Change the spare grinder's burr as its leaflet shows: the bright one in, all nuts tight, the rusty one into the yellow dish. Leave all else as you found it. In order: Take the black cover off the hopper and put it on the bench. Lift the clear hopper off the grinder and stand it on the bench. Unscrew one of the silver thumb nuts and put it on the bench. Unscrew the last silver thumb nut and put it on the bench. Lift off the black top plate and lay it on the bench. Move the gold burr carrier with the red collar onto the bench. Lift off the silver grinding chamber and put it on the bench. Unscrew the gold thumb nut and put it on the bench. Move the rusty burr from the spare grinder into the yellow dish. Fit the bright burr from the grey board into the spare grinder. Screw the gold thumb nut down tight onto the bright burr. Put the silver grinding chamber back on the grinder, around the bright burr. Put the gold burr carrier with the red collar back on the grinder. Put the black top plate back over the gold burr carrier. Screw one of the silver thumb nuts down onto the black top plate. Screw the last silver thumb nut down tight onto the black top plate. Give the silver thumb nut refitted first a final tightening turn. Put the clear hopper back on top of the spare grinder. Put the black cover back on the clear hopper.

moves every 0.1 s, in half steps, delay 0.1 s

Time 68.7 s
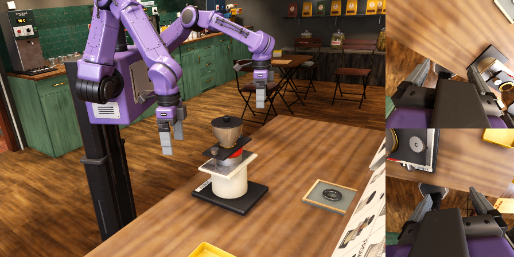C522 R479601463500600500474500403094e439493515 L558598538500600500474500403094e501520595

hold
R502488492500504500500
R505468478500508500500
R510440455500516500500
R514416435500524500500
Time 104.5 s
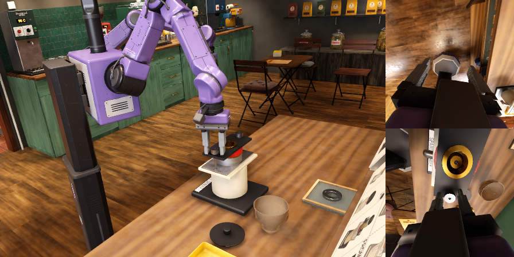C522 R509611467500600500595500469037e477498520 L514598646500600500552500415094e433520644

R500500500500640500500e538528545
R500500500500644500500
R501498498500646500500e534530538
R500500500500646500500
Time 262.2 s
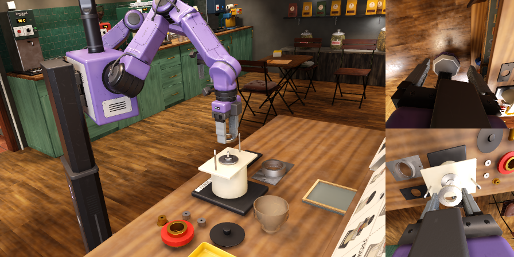C522 R520607482500600500437500422057e481505538 L512598646500600500552500415094e431520643

R499564497e536524483
R499558497
R498546499
R498534499
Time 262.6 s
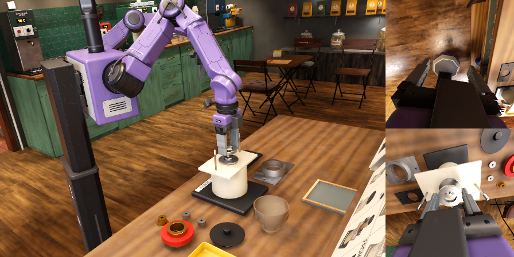C522 R521618481500600500437500422057e486508536 L512598646500600500552500415094e431520643

R498526499
R500520500
R500514500
hold
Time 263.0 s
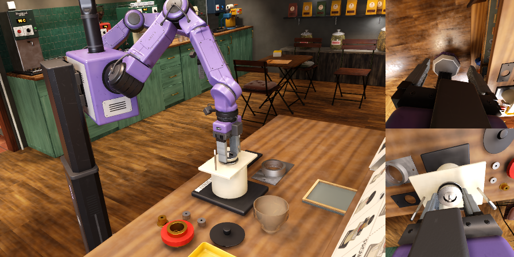C522 R520623481500600500437500422057e489510533 L512598646500600500552500415094e431520643

hold
hold
R500500500500498500517
hold
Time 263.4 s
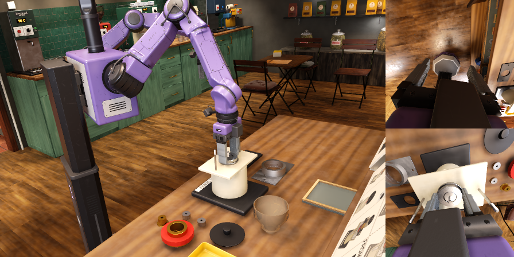C522 R521624481500600500437500422057e490511533 L512598646500600500552500415094e431520643

hold
hold
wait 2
R499476502
R499450502
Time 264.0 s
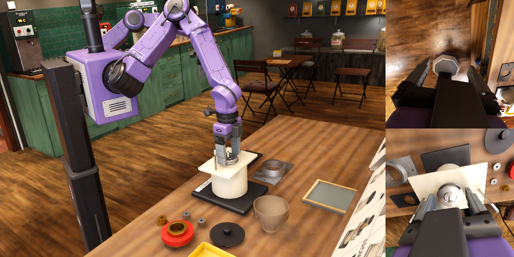C522 R521624481500600500438500422074e490511533 L512598646500600500552500415094e431520643

R500412500e456472533
R493390496500500500492e445466537
R468394483
R439420466500500500491
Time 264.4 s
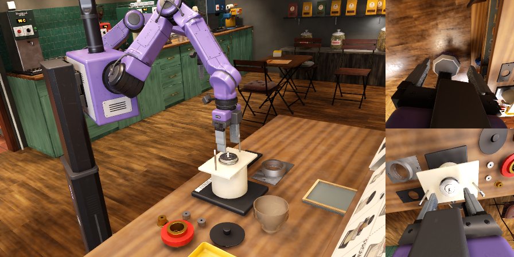C522 R520610481500600500438500421066e484507537 L512598646500600500552500415094e431520643

R411470446
R396516436500500500492e491482461
R389554435
R393576437499500502493
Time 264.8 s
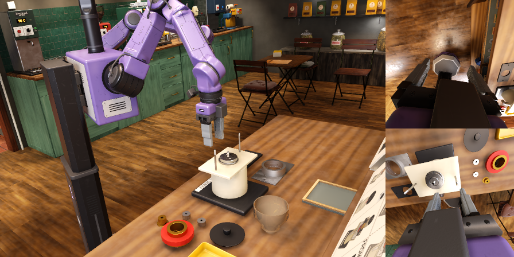C522 R507605473501600500438501422049e477501535 L512598646500600500552500415094e431520643

R396586441
R397592442
R399598443
R402604442499500502496e514526356
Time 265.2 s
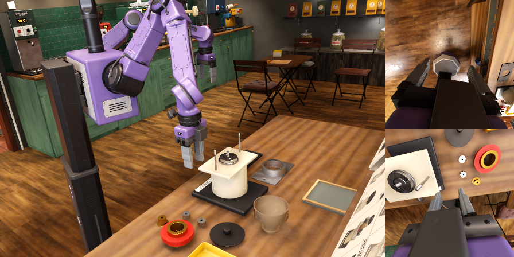C522 R491619463501600501438501422042e480501521 L512598646500600500552500415094e431520643

R407608445e513542355
R410608448e516558362
R414602453e518568379
R421592456e518572397
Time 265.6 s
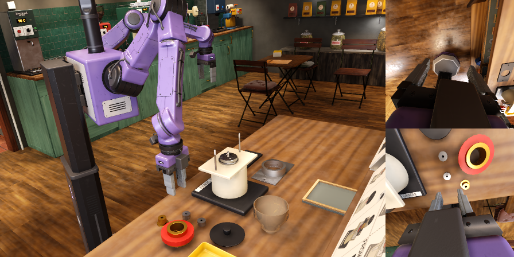C522 R476636455501600501438501422038e482507497 L512598646500600500552500415094e431520643

R437572465e518566423
R452552475e517554450
R470530484e514536473
hold
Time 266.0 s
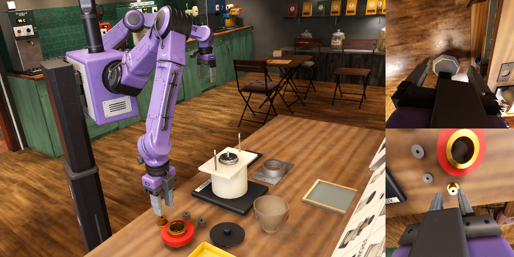C522 R466647449500600501438501421038e485517483 L512598646500600500552500415094e431520643

hold
R498502499
hold
hold
hold
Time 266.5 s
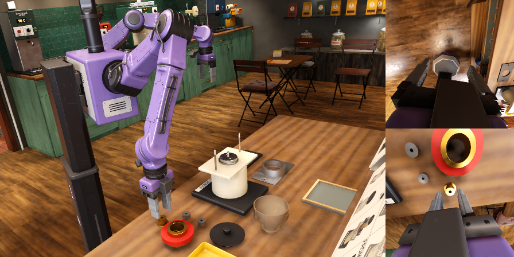C522 R465648448500600500438500422038e486520482 L512598646500600500552500415094e431520643

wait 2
R500508500
R500520500e507518490
R500530500500502500500e514530487
R498536499e511532483
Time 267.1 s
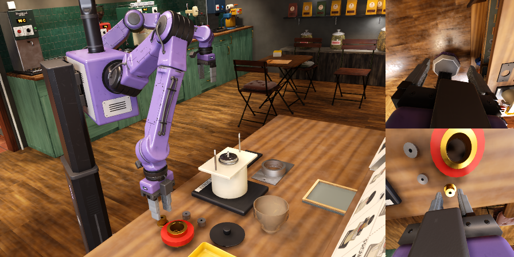C522 R465650448500600500438500422038e486520481 L512598646500600500552500415094e431520643

R499536502e506528480
R498530499
R499518502
hold
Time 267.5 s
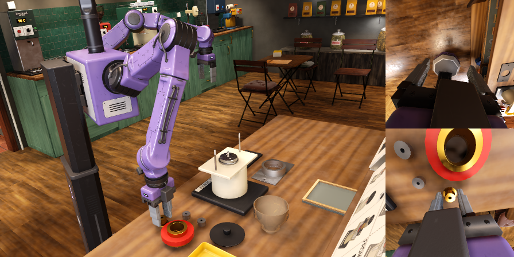C522 R465656448500600500437500422038e488525478 L512598646500600500552500415094e431520643

hold
R500500500
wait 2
R500500500500500500462
R500500500
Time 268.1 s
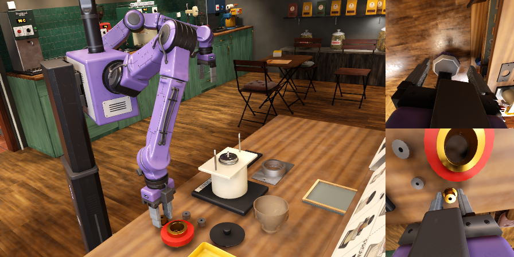C522 R465656448500600500437500422038e488526477 L512598646500600500552500415094e431520643

hold
hold
R500492500
R500478500
R500466500
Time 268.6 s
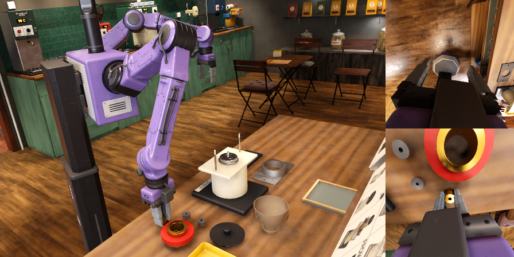C522 R465656448500600500437500422023e488526478 L512598646500600500552500415094e431520643

R499464502
R499470502
hold
hold
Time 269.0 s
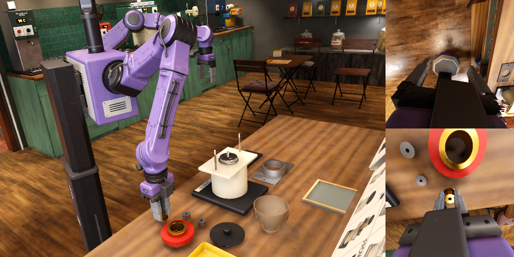C522 R465651449500600500437500422023e488523481 L512598646500600500552500415094e431520643

hold
hold
hold
R511480508500490500500
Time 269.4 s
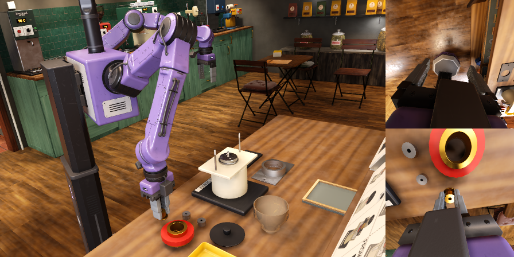C522 R465650448500600500437500422023e488522482 L512598646500600500552500415094e431520643

R527460517500482500500
R549434528500468500500
R564414538500460500500
R573402545500452500500
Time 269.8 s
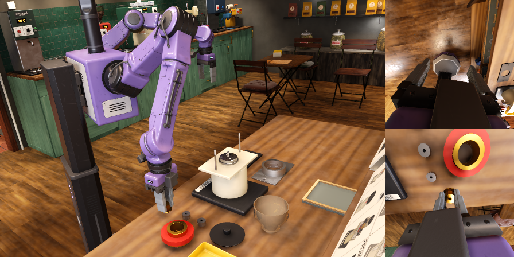C522 R470644451500600500446500416023e489518488 L512598646500600500552500415094e431520643

R576394549500450500500e497446643
R578392550500448500500e487454645
R578392550502448501500e477462639
R580392549502448501500e465468628
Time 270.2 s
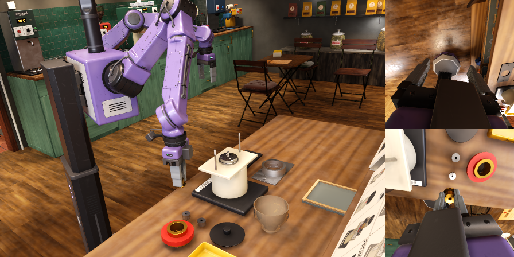C522 R482627459500600499471499404023e489509510 L512598646500600500552500415094e431520643

R579392548502448501500e458474616
R579392548502448501500e452478601
R579398548500446500500e451482585
R580418549500446500500e458486564
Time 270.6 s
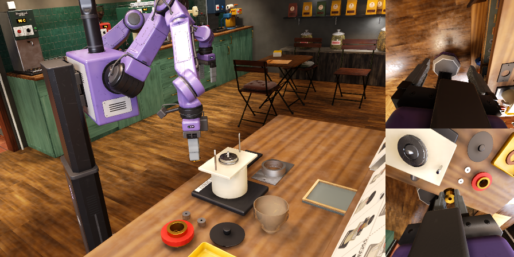C522 R495610466500600500500500400023e483504530 L512598646500600500552500415094e431520643

R581444547501448498500e471492542
R581484547503448499500e492502520
R581520547503448499500
R576548544502450501500
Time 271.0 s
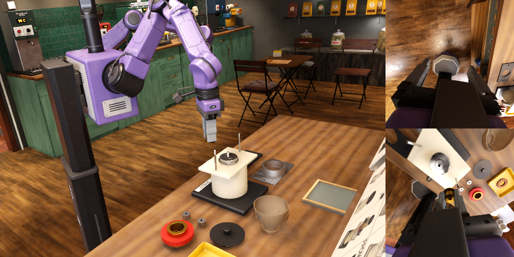C522 R508602474500600500529500404023e478503539 L512598646500600500552500415094e431520643

R569562541501456498500
R555556533501466498500
R540544523499474497500
R522526514
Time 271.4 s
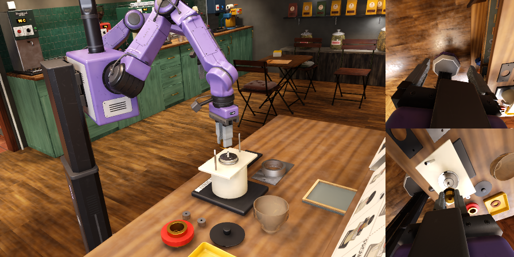C522 R519611480499600500550501414023e482505537 L512598646500600500552500415094e431520643

hold
hold
R502500501
hold
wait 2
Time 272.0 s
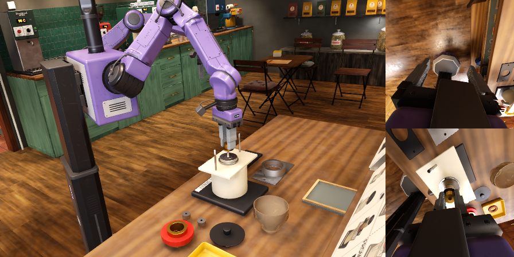C522 R521613481500600500555500416023e484507537 L512598646500600500552500415094e431520643

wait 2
R498506499
R498512499
R498520499
R499524502e515512497
R499526502
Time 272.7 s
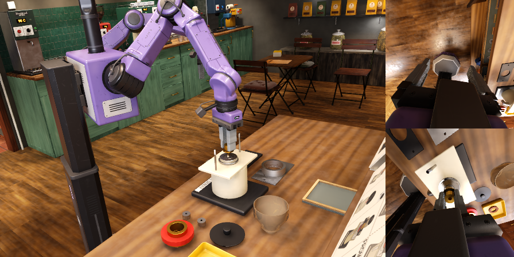C522 R520615481500600500554500416023e485507536 L512598646500600500552500415094e431520643

R500524500
R500518500
hold
R500502500
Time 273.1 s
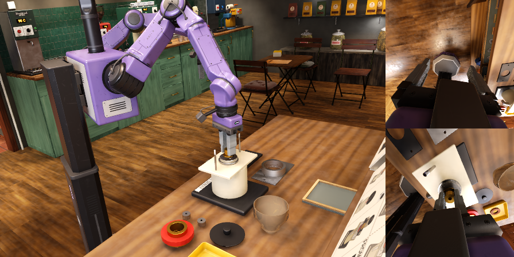C522 R520619481500600500554500416023e487509535 L512598646500600500552500415094e431520643

hold
hold
R501500498500542500500
R501500498500586500500e510516519
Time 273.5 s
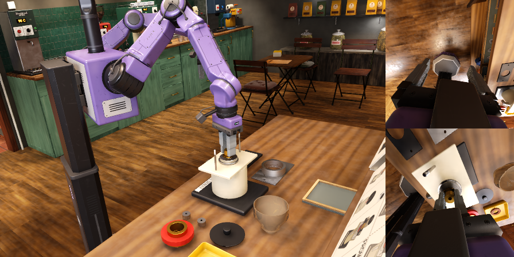C522 R520619482500600500554500416023e487509535 L512598646500600500552500415094e431520643

R501500498500622500500
R501500498500636500500e515524528
R501500498500640500500
R500500500500640500500e511524526
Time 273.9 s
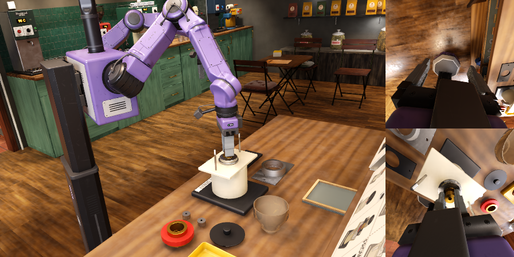C522 R520619481500600500504500400023e489511538 L512598646500600500552500415094e431520643

R500500500500640500500
R500500500500640500500
R502500501500640500500e509520518
R502500501500640500500
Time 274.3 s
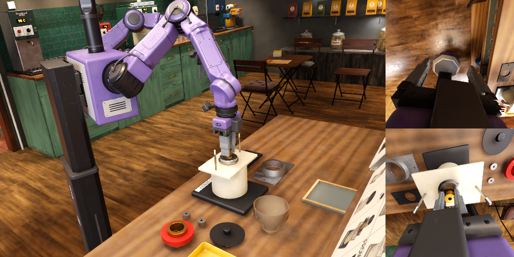C522 R520619481500600500432500426023e490515542 L512598646500600500552500415094e431520643

R502500501500640500500e509520518
R502500501500640500500
R502500501500642500500e507516513
R502500501500642500500
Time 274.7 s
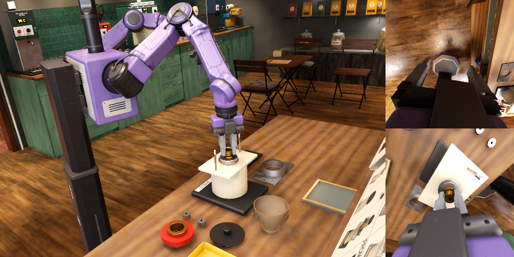C522 R520619481500600500400500495023e491517544 L512598646500600500552500415094e431520643

R502500501500640500500e505514512
R503500499500640500500
R503500499500640500500e504514509
R503500499500640500500
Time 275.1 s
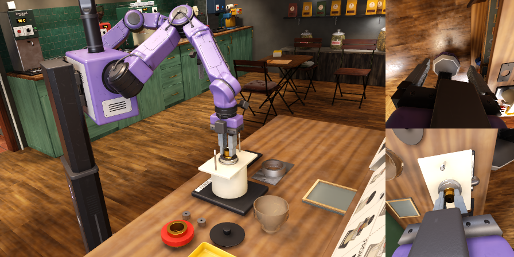C522 R520619481500600500426500567023e492519546 L512598646500600500552500415094e431520643

R503500499500640500500e504512509
R503500499500640500500
R503500499500640500500e504510505
R503500499500634500500
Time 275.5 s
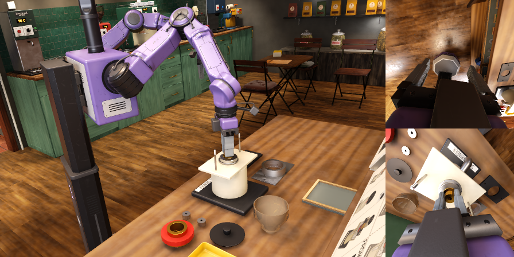C522 R520619481500600500494500600023e492521548 L512598646500600500552500415094e431520643

R503500499500598500500
R503502499500548500514e504506502
R503502499500478500500
R503502499500418500500e501500498
